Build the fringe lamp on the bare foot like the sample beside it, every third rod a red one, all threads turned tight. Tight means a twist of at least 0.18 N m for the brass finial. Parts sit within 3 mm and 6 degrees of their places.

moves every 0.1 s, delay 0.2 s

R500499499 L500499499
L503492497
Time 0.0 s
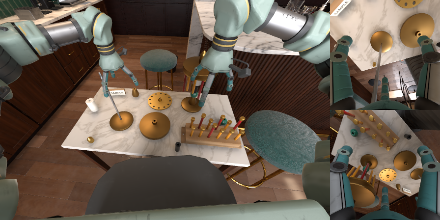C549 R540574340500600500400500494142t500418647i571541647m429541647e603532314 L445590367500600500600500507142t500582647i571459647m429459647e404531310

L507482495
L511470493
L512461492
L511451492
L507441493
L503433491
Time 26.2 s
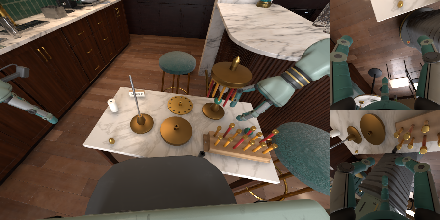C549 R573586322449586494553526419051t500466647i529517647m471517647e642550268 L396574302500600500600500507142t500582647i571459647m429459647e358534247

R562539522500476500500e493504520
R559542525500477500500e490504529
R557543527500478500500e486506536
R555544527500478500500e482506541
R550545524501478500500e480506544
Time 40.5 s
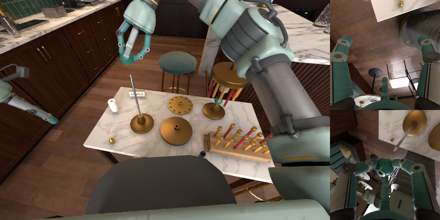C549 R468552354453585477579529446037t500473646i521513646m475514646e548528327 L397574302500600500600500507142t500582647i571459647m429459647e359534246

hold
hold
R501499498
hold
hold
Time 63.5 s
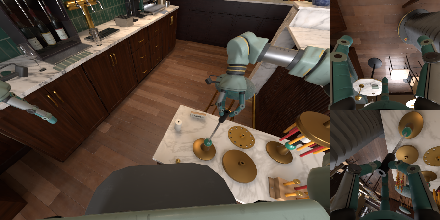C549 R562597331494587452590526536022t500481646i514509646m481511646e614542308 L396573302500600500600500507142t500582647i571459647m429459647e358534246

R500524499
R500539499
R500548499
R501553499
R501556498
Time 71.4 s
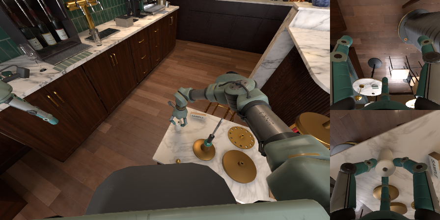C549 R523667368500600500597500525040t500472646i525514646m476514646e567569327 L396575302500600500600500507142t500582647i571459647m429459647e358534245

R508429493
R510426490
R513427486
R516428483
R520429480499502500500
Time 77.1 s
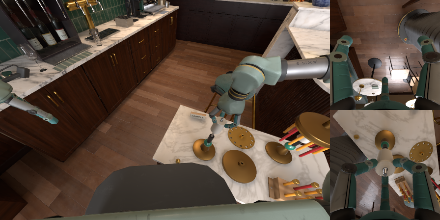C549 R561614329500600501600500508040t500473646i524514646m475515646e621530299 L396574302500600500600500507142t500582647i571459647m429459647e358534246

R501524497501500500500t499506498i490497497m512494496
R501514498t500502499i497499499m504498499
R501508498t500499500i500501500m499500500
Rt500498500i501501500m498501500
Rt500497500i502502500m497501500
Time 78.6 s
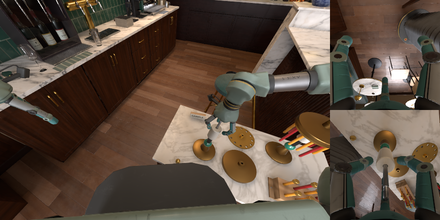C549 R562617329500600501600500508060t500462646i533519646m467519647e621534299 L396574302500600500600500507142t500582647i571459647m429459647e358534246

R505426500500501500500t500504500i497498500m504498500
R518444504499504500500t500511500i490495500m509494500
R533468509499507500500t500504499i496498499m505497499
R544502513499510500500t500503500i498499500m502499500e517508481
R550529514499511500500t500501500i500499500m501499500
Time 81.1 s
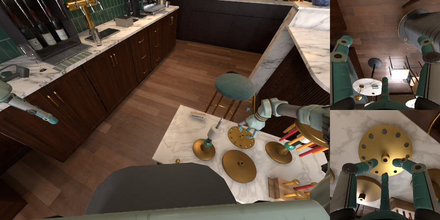C549 R629672351499600500590501457037t500473647i523514646m477513647e624570295 L396574302500600500600500507142t500582647i571459647m429459647e357534246

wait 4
R499498499
hold
hold
R499498498
hold
hold
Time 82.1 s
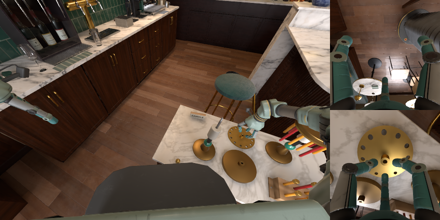C549 R628672351500600500590500457037t500473647i523514646m477513647e624570295 L396574302500600500600500507142t500582647i571459647m429459647e358534246

hold
R500508499
R500518499t500505500i497498500m504498500
R500527498i496498500m505497500
R500528498t500506500i496498500
R500520498t500506500i496498500m505497500
R500511498t500505500i496497500m505497500
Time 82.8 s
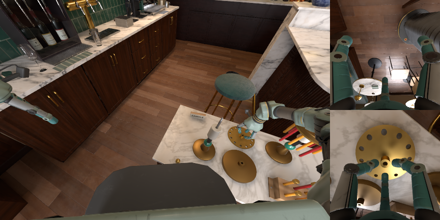C549 R629678351499600500590500457030t500478647i521512647m480511647e621576297 L396574302500600500600500507142t500582647i571459647m429459647e358534246

Rt500501500i496497500m505497500
R501500498500500499500i496497500m501500499
Rt500505498i497498498m505498497
Rt500512495i489494494m513493493
R500499499t500515493i485492491m517491491
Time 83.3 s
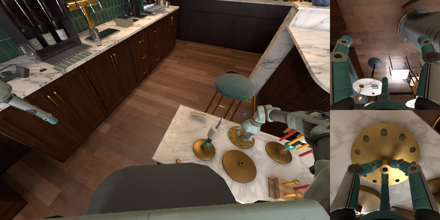C549 R629682351500600500590500457022t500480647i517509647m484509647e620578297 L396574302500600500600500507142t500582647i571459647m429459647e358534246

Ri485492492
Rm516490492
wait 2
R500486499
R500471499
R500451499t500514494i484492492m516490491
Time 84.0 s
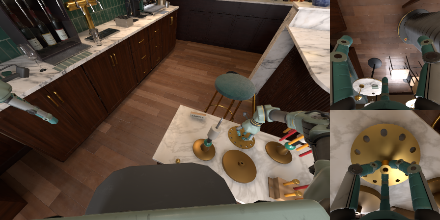C549 R629682351500600500590500457019t500483646i516509646m485509647e620578297 L396574302500600500600500507142t500582647i571459647m429459647e358534246

R499437499t500515493i482490490m519488488
R499427499t500517492i480489489m521487487
R499424498t500517491i480488488m522487486
R498423498e517456483
R496424497e514459484
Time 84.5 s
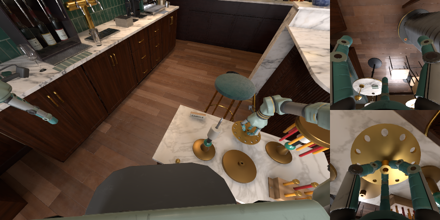C549 R629660351500600500590500457019t500483646i516509646m485509647e628562292 L396574302500600500600500507142t500582647i571459647m429459647e357534246

R491424497e511462485
R487425495e509466485
R481427493e508468484
R475430491
R469433488
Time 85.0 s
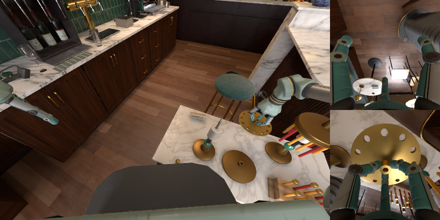C549 R625632350500600500590500457019t500483646i516509646m485509647e634548284 L396575302500600500600500507142t500582647i571459647m429459647e357534246

R463435487
R457440485
R452444484
R447449482500501500500
R444454481
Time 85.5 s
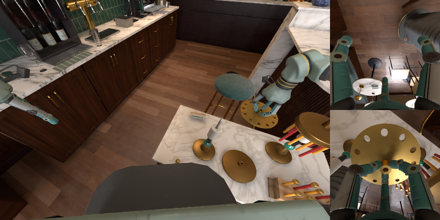C549 R611608346500600500590500457019t500483646i516509646m485509647e635539280 L396574302500600500600500507142t500582647i571459647m429459647e357534246

R441458479
R439462479
R438463478e485477517
R437465479e482475520
R437466478499501501500i479489488m522486486e478474523
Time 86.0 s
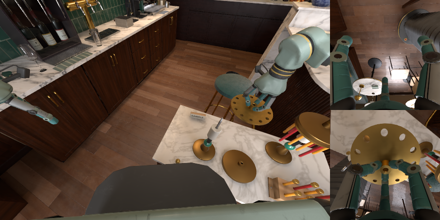C549 R589593338500600501590500456019t500483646i516509646m485509647e633532283 L396574302500600500600500507142t500582647i571459647m429459647e357534246

R437470479
R442489480
R450509482
R466527487
R482532492
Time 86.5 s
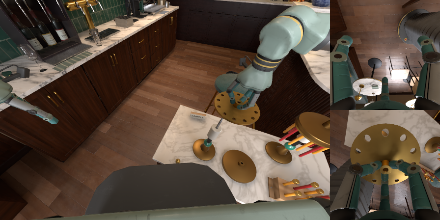C549 R566585331500600500589500455019t500483646i515509646m485508647e625524292 L396574302500600500600500507142t500582647i571459647m429459647e358534246

R494524496
hold
R501504498
hold
hold
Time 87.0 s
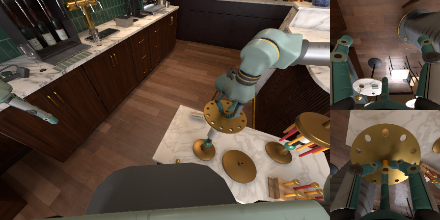C549 R561594329500600500589500455019t500483646i515509646m485508647e623528295 L396574302500600500600500507142t500582647i571459647m429459647e358534246

hold
hold
R500500500
R501502500499500500500
R500504500
R500505499498500499500
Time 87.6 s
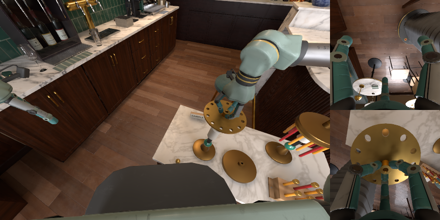C549 R561595329500600499589500455019t500483646i515509646m485508647e623529296 L396574302500600500600500507142t500582647i571459647m429459647e358534246

R500505499
R500505499498500500500
R500505499499500500500
R500505499
R501505499t500516492i480488487m523487485
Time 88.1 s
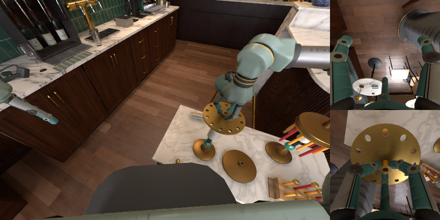C549 R561597329500600497589499455019t500483646i515509646m485508647e622530297 L396574302500600500600500507142t500582647i571459647m429459647e358534246

R501505499
R501506498
R500506498
R500506498
R500505499
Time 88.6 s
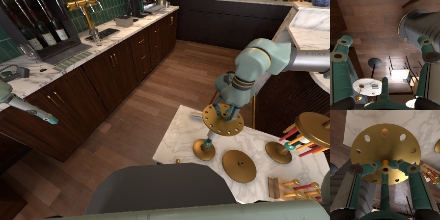C549 R561600329500600497589498455019t500483646i516509646m485508647e622531297 L396574302500600500600500507142t500582647i571459647m429459647e358534246

R500505499
R501504499
R501503499
hold
hold
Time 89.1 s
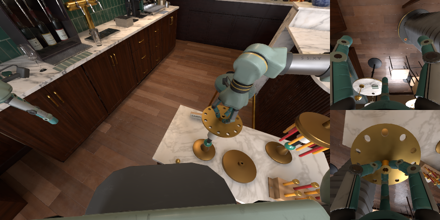C549 R561603329500600497589498455019t500483646i516509646m485508647e622533298 L396574302500600500600500507142t500582647i571459647m429459647e358534246

hold
hold
R500509498
R500521498
R500531498
R500533498
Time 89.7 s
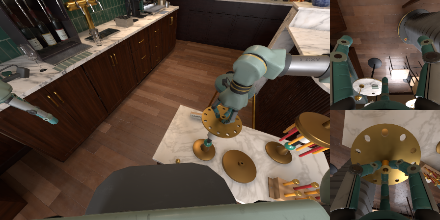C549 R561605329500600497589498455019t500483646i516509646m485508647e622534298 L396574302500600500600500507142t500582647i571459647m429459647e358534246

R500527498
R500521498t500512494i485491491m518490489
R500513499t500504498i494497497m506496497
Rt500499500i501500500m499500500
R501502499t500498500i501501500m498501500
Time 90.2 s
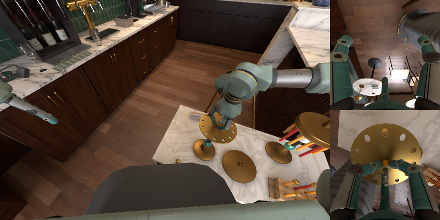C549 R561616329500600497589498455020t500483646i516509646m485509647e622540300 L396574302500600500600500507142t500582647i571459647m429459647e358534246

Rt500497500i502501500m497501500
Rt500496500i503502500m497502500
Rt500493500i506504500m493504500
Ri505503500m495503500
Ri503502500
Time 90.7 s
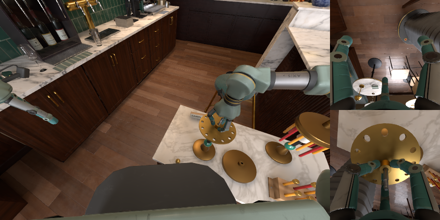C549 R561617329500600497589498455030t500477647i520512646m480511647e622540300 L396574302500600500600500507142t500582647i571459647m429459647e358534246

hold
hold
hold
R501499498
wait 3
R501486499e498491500
R500471499e500483497
R500452499e500473494
